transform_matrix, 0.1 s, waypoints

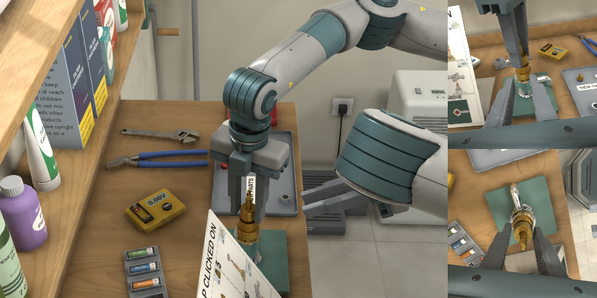R 677 62 989, 0 0 -100, -96 27 0, 38. L 566 45 1010, 90 14 -42, 16 -99 0, 26. Base. Camera 554 853 1775, 16 -76 -62, -98 -20 -1
right matrix: -0.275 -0.961 0.001 0.677 -0.961 0.275 -0.002 0.062 0.001 -0.002 -1.000 0.989; gripper: 0.038
left matrix: 0.416 0.157 0.896 0.566 0.069 -0.988 0.140 0.045 0.907 0.004 -0.422 1.010; gripper: 0.026
base: 0.000 0.000 0.000

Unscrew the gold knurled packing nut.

right matrix: -0.971 -0.237 -0.001 0.676 -0.237 0.971 -0.003 0.063 0.002 -0.003 -1.000 0.988; gripper: 0.039
left matrix: 0.416 0.156 0.896 0.566 0.069 -0.988 0.141 0.044 0.907 0.003 -0.422 1.010
base: 0.000 0.001 0.000
